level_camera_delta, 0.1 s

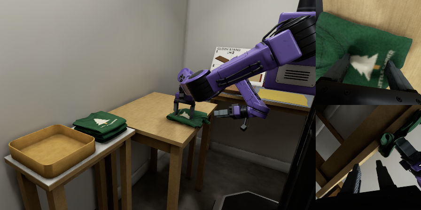R 344 403 990, -83 31 46, -56 -51 -66, 36. L 153 406 974, 0 100 0, -86 0 50, 80. Base. Camera 1149, 1 34 94, 100 -4 0

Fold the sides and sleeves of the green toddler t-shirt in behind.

R500508486488511516500 L500502500500500500501 B500500500
